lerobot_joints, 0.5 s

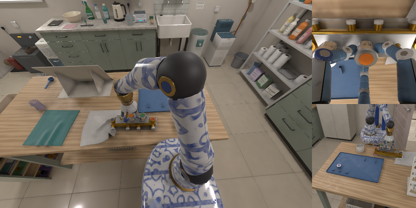R joints -30 21 13 114 -6 45 -11, 366 268 984, 0 1 -100, 54 84 1, 31, tips 0 -22 145, 24 14 145, -18 12 145. Torso joints 573. Base. Head -4 54. Camera 11 145 1588, 59 -4 -81, -7 -100 0
{"j1.pos": -29.9, "j2.pos": 20.8, "j3.pos": 12.9, "j4.pos": 114.3, "j5.pos": -5.5, "j6.pos": 45.2, "j7.pos": -11.2, "grip.pos": 22, "thumb_x.pos": 0.0, "thumb_y.pos": -21.6, "thumb_z.pos": 144.7, "index_x.pos": 23.9, "index_y.pos": 14.1, "index_z.pos": 145.4, "middle_x.pos": -18.4, "middle_y.pos": 11.8, "middle_z.pos": 144.6, "t1.pos": 573.2, "forward.pos": 0.0, "left.pos": 0.0, "turn_left.pos": 0.0, "pan.pos": -4.0, "tilt.pos": 54.0}

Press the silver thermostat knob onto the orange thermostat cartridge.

{"j1.pos": -29.7, "j2.pos": 20.1, "j3.pos": 13.0, "j4.pos": 114.1, "j5.pos": -5.3, "j6.pos": 46.3, "j7.pos": -11.3, "grip.pos": 12, "thumb_x.pos": 0.0, "thumb_y.pos": 1.0, "thumb_z.pos": 132.1, "index_x.pos": -6.5, "index_y.pos": -3.7, "index_z.pos": 126.1, "middle_x.pos": 9.1, "middle_y.pos": -4.8, "middle_z.pos": 124.8, "t1.pos": 573.2, "forward.pos": 0.0, "left.pos": 0.0, "turn_left.pos": 0.0, "pan.pos": -4.0, "tilt.pos": 54.0}
